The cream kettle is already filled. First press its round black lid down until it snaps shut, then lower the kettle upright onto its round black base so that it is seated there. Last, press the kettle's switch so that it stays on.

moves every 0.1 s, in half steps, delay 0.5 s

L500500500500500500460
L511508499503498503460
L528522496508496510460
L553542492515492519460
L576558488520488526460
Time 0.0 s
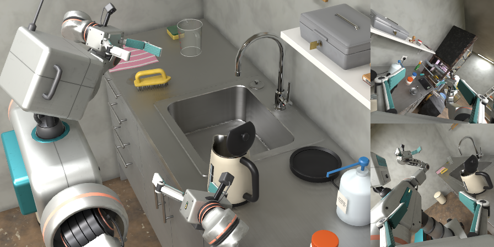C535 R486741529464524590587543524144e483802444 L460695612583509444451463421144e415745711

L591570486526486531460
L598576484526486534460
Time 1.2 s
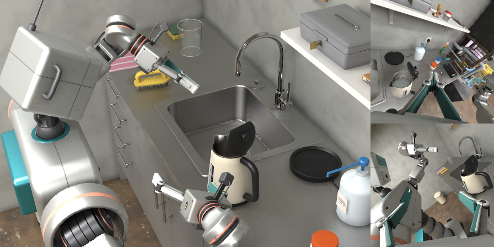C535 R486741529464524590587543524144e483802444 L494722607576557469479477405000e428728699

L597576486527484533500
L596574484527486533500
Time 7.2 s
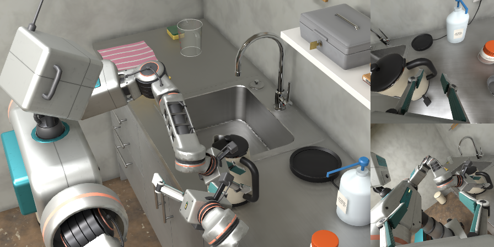C535 R486741528464524590587543524144e483802444 L528797592558569543523537410054e461733641

L519524515
hold
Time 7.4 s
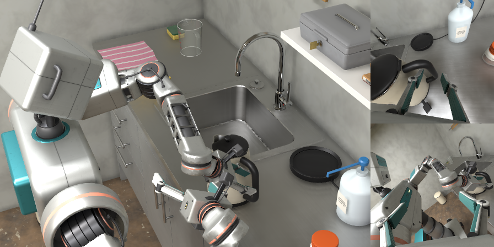C535 R486741529464524590587543524144e483802444 L532802596557569543523537410054e461734641

hold
L500500500500500500480
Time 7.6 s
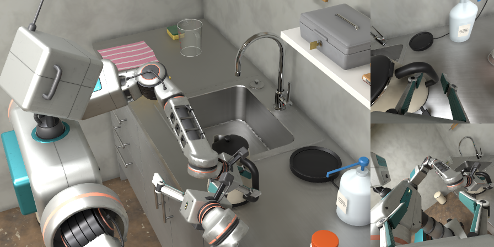C535 R486741529464524590587543524144e483802444 L536807599557570543523537410054e461735641

hold
hold
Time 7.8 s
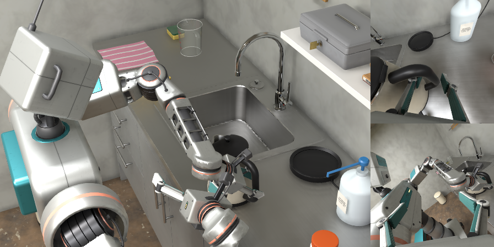C535 R486741529464524590587543524144e483802444 L538810600557570543523537410054e461736641

hold
hold
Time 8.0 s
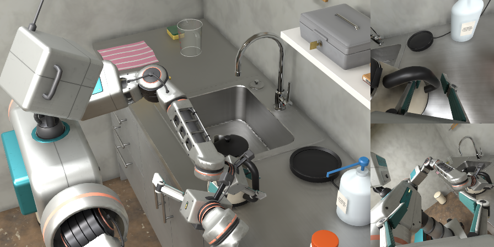C535 R486741529464524590587543524144e483802444 L540811602557570543523537410054e461737641

hold
hold
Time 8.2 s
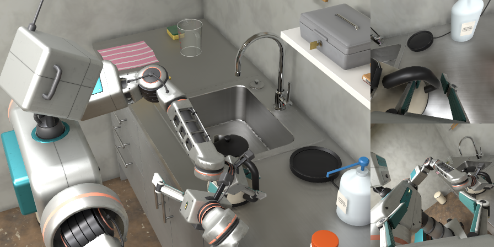C535 R486741528464524590587543524144e483802444 L540811602557570543523537410054e461737642

hold
L497480500
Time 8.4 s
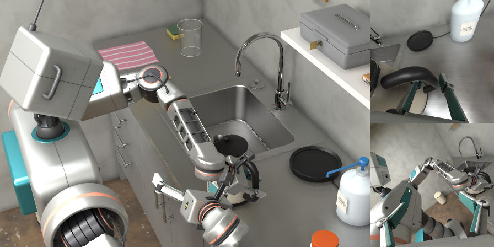C535 R486741528464524590587543524144e483802444 L540812601558570542523536409041e461737642

L497464500
L499444499
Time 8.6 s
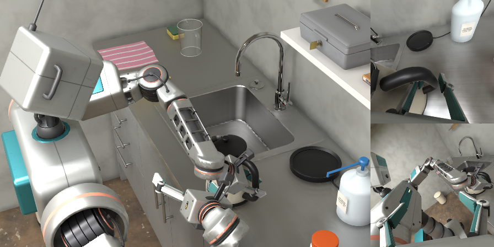C535 R486741529464524590587543524144e483802444 L540812602558570541523534409040e461738643

L499434499
L494428497513500509500
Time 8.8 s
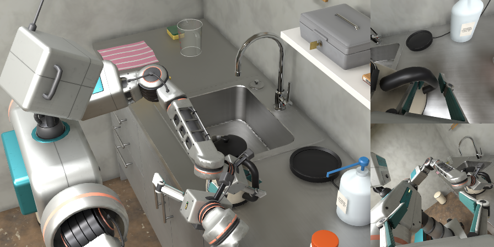C535 R486741529464524590587543524144e483802444 L540812602558570541523534409039e461738643

L494438497e495470485
L497456497e498484485
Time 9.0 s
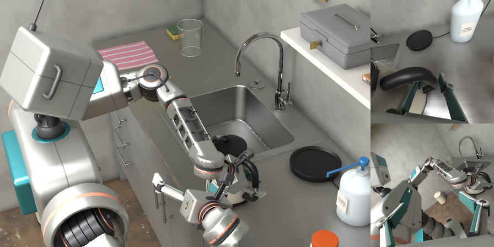C535 R486741529464524590587543524144e483802444 L540811602558570541523533409040e461738643

L496478499e499496489
L497490500e499492486
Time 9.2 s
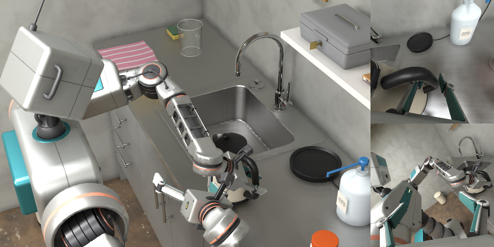C535 R486741529464524590587543524144e483802444 L540807602560570540524532408042e461736644

Le499490486
L496492499512500508500
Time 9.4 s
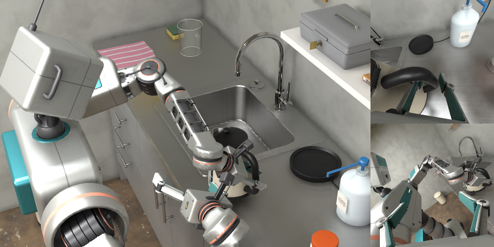C535 R486741529464524590587543524144e483802444 L540802602559570541523533409042e460733644

L496492499513500509500
L496492499515500511500
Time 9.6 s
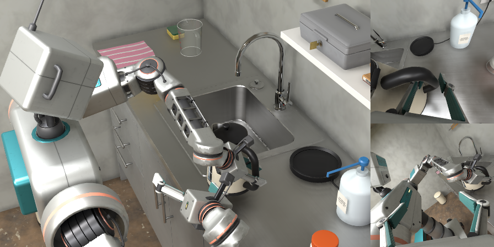C535 R486741529464524590587543524144e483802444 L540799601558570541523534409041e460731644

hold
hold
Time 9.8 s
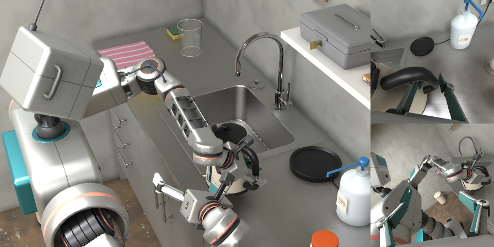C535 R486741529464524590587543524144e483802444 L540799601559570541524534409041e460732645

hold
L500492503510502509500e496490499
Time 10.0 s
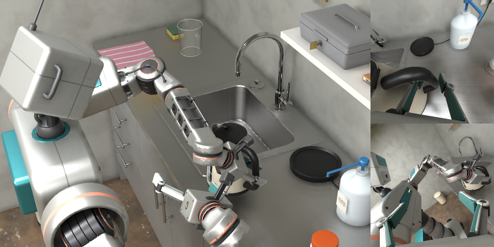C535 R486741529464524590587543524144e482801444 L540799601559570541524534409041e460732645

Re500500500 L504494504510506509500e494486500
L513494509510512509500e492484509
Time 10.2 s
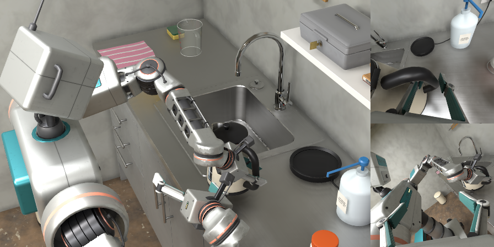C535 R486741529464524590587543524144e482802444 L540799601558570542523536410041e460732644

L520496513510516507500e489484515
L533492520510522507500e489490527
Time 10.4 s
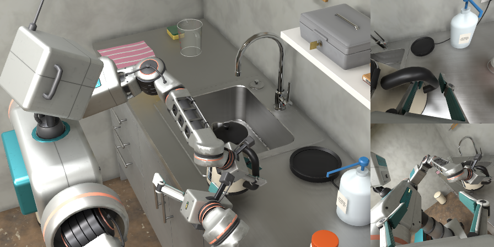C535 R486741529464524590587543524144e482802444 L540799601558570543523536410041e460731643

L542492525510528507500e489500539
L551494530510536509500e487510553
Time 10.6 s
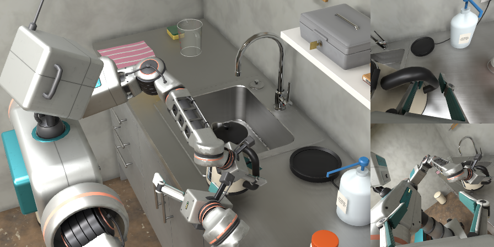C535 R486741529464524590587543524144e482801444 L540799601558570542522536410041e460731643

L561496534510542507500e484516559
L567498537510546507500e482520562
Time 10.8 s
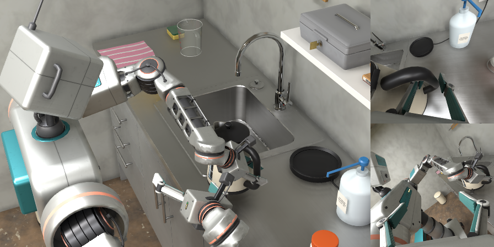C535 R486742529464524590587543524144e482802444 L542799602559570540519537409041e460731645

L570498539509548505500e481524559
Re506500500 L570494539510548504500e483524555
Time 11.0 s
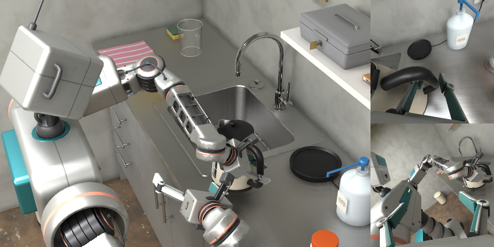C535 R486742529464524590587543524144e482801444 L545799604562570536513536408041e459731647

Re506504500 L570494539510548504500e484524545
Re507502498 L570494536511548502500e489526533
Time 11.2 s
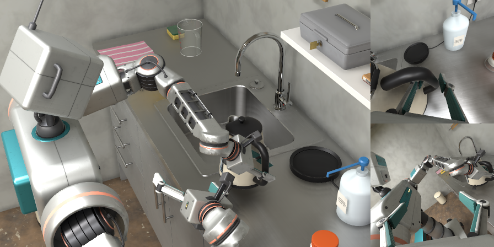C535 R486741529464524590587543524144e482801444 L549799606565570530503536407041e459733652

Re503498497 L571492535511548502500e494526522
Re498498496 L570490536511548499500e498526509
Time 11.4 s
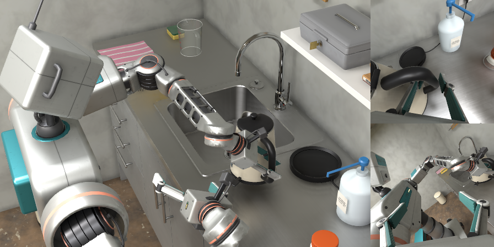C535 R486741529464524590587543524144e482801444 L555800610568571520490536407042e458736658

Re497502497 L568488535511546499500e503526497
Re497500497 L565488532511542497500e509526484
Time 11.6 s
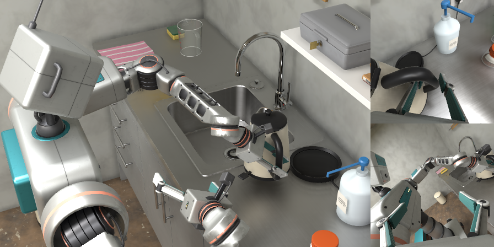C535 R486742529464524590587543524144e482801444 L561800613569572510477535409042e456739663

Re499498499 L559486527511538497500e513524471
Re499498499 L548488522511530497500e514518464
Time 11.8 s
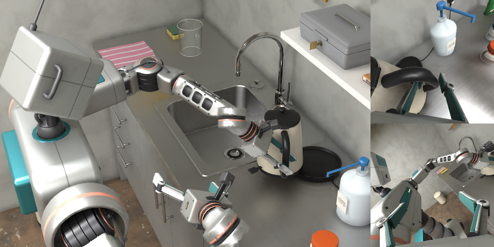C535 R486742529464524590587543524144e482802444 L567801617569572500464534413042e455743667

Re499500501 L538488518511524497500e513512465
Re499502499 L528488514513518495500e509506473
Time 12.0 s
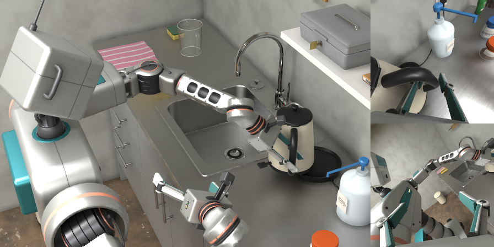C535 R486741529464524590587543524144e482801444 L573801620568573490452534419042e455747668

Re502502507 L520490510513512495500e505502486
Le499494504
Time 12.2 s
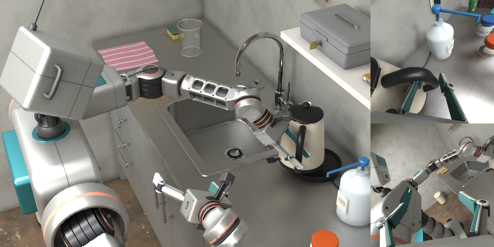C535 R486742529464524590587543524144e482801444 L578801623566573481442533425041e456750666

Re502502507 L507488504512502492500e496494510
L504488501e494490522
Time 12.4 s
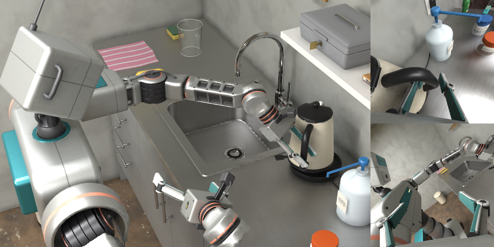C535 R486742529464524590587543524144e482801444 L582801625564573475436532430042e458753662

Re500498500 L504488501512500490500e495494517
Le495490517
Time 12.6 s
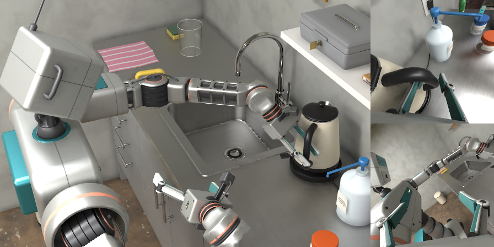C535 R486742529464524590587543524144e482801444 L584801626563573472433533434041e459754658

L501490501514502491500e498488514
L500490500512502492500e498488511
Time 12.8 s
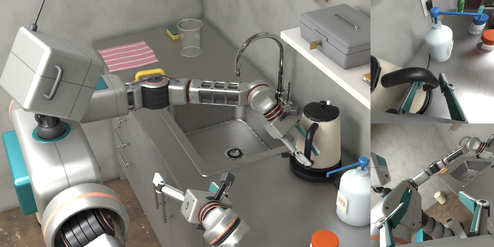C535 R486741529464524590587543524144e483801444 L585801626563572471432533435041e460755655

Le500492503
hold
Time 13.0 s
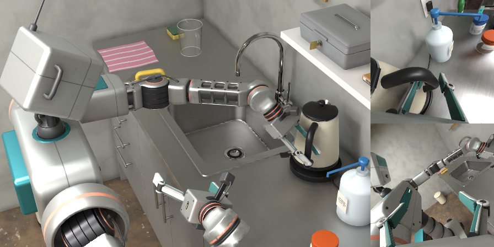C535 R486741529464524590587543524144e483802444 L585801626564572471432534435041e459755656

hold
hold
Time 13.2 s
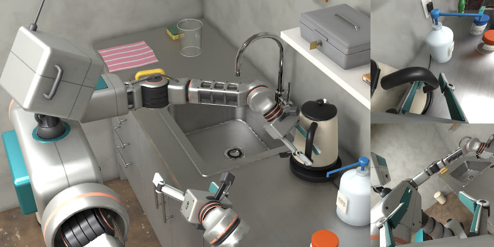C535 R486742529464524590587543524144e483802444 L585801626565571472433535435041e459755657

L500490503511500494500
L500492503
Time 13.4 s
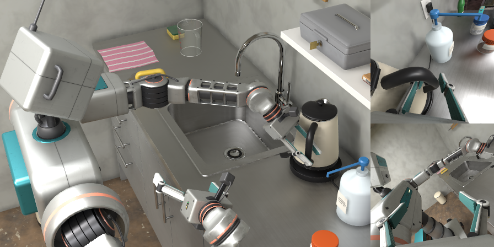C535 R486742529464524590587543524144e483802444 L585801626565570472433536435041e459755658

L501502501
L503512500508500497500
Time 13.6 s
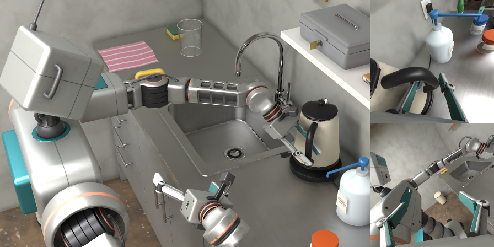C535 R486742529464524590587543524144e482801444 L585801626565570471433536435041e459754658

L503518497
L501516499
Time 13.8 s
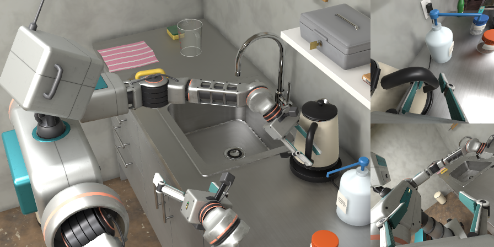C535 R486742529464524590587543524144e482801444 L585801626565570471433536435041e459755658

L501510501
L501506501
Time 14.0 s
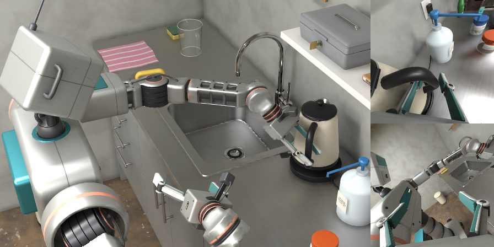C535 R486742529464524590587543524144e482801444 L585801626566570471433537435041e459755658

L501502501
L503506500500500500511
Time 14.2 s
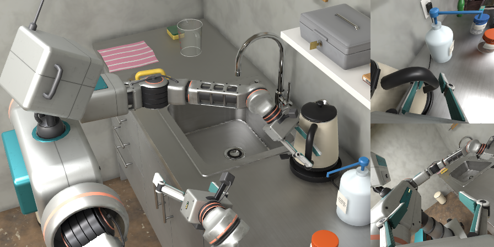C535 R486742529464524590587543524144e482801444 L586803626566570471433536435041e459756658

L503502500
hold
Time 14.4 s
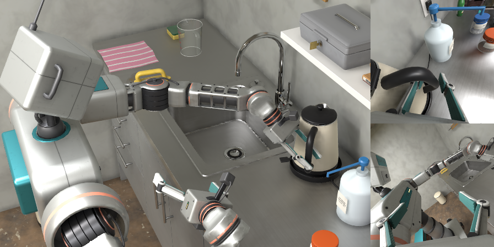C535 R486742529464524590587543524144e482801444 L586806626565570470433535435041e459757657

hold
hold
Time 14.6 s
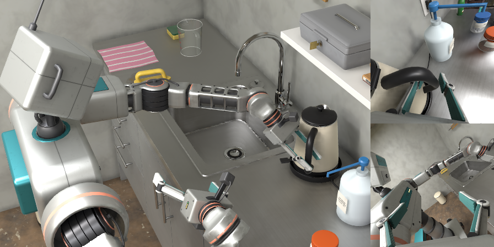C535 R486742529464524590587543524144e482801444 L586807626565570471433535435041e459758657

hold
hold
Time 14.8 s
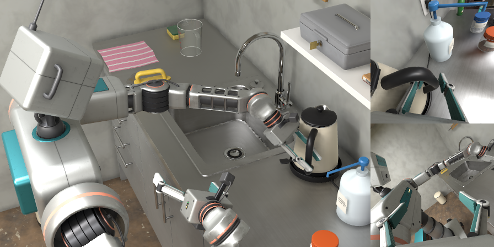C535 R486741529464524590587543524144e482801444 L586806626565569469433535435046e459758656

hold
hold
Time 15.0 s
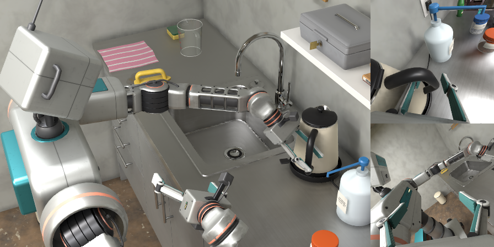C535 R486741528464524590587543524144e482801444 L586806626565569470433535435054e460758655

hold
hold
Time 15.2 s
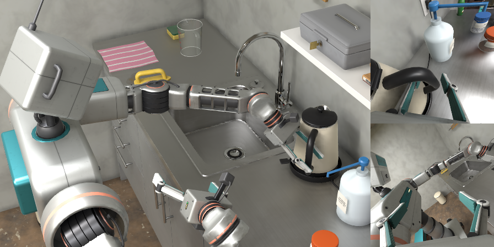C535 R486742529464524590587543524144e482801444 L586807626565569470433535435054e460758655

L479500508e485492549
L455500516
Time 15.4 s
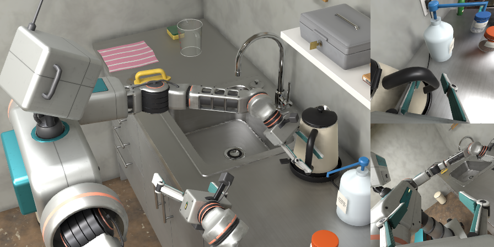C535 R486741528464524590587543524144e482801444 L586807626566570470433535435054e460758655

L428502529
L411504538501500501484
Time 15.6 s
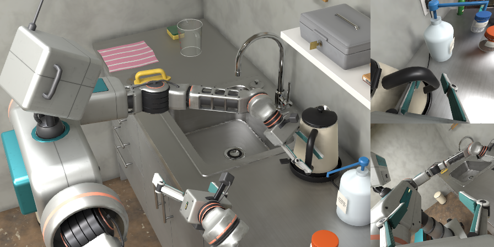C535 R486741529464524590587543524144e482801444 L586807626565570470433535435054e460758655

L417508552509498508500
L429514566518494519460
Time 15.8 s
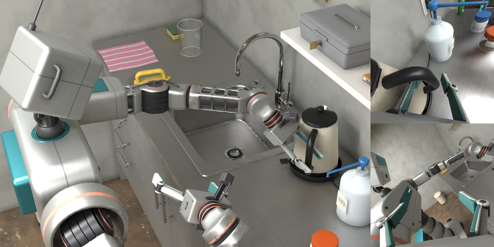C535 R486741528464524590587543524144e482801444 L586807626565570471433535435054e460758655

L449518580524492527460
L460524588528490531500
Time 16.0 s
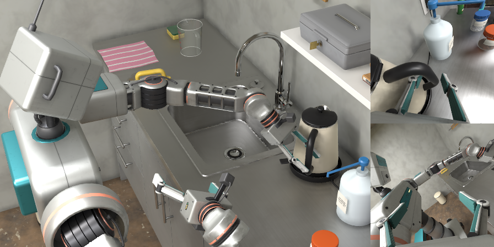C535 R486742528464524590587543524144e482802444 L582807627566570471433536435054e458758661

L476528583528492528500
L490530567524492524500
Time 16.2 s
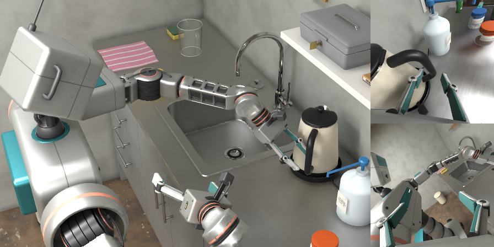C535 R486741529464524590587543524144e483802444 L575808631566570472434536435050e453756672

L508532545
L520532526
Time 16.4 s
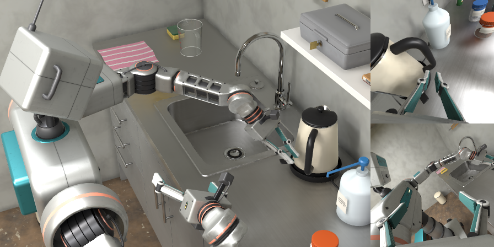C535 R486741529464524590587543524144e483802444 L569809636563574477433537436005e449753679

L518524513503498503500
hold
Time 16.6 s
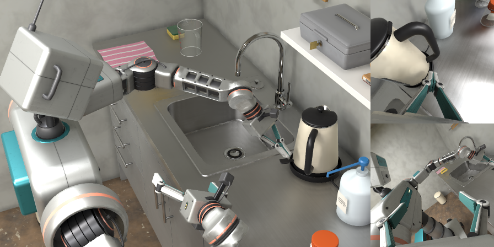C535 R486741529464524590587543524144e483802444 L566811644557581485431536437000e449750679

hold
hold
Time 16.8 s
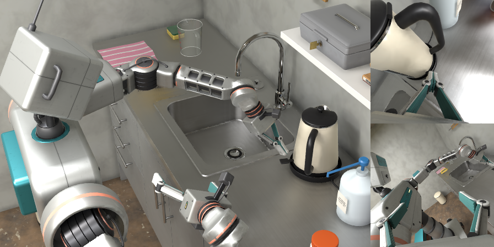C535 R486741529464524590587543524144e483802444 L566814649551585491430535437000e450748677

hold
hold
